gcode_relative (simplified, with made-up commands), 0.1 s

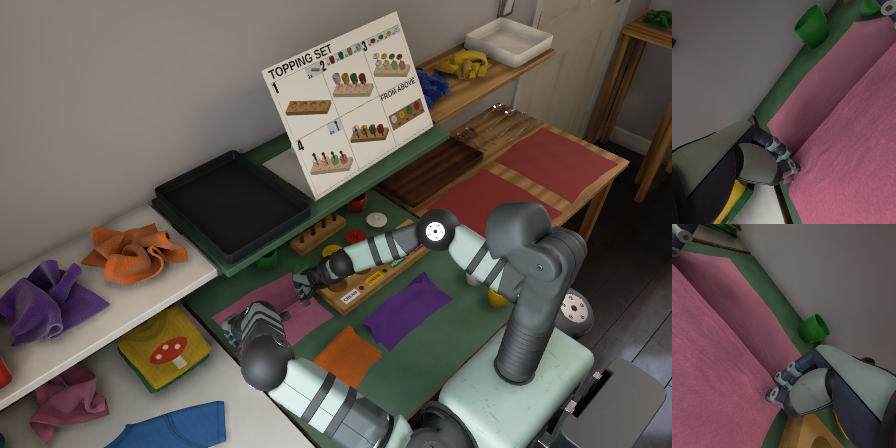R 627 0 13, 0 0 -100, 100 -1 0, 0, tips 13 28 104, 18 39 105, 4 40 106, -11 38 102. L 630 200 13, 0 0 -100, -100 1 0, 0, tips 13 -34 105, 17 -43 106, 3 -42 105, -10 -38 102. Base. Camera -126 573 1165, 54 -49 -69, -68 -73 -1

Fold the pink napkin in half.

T1 G91 G1 X0.1 Y-0.3 Z2.4
T2 G91 G1 X0.1 Y0.2 Z1.7
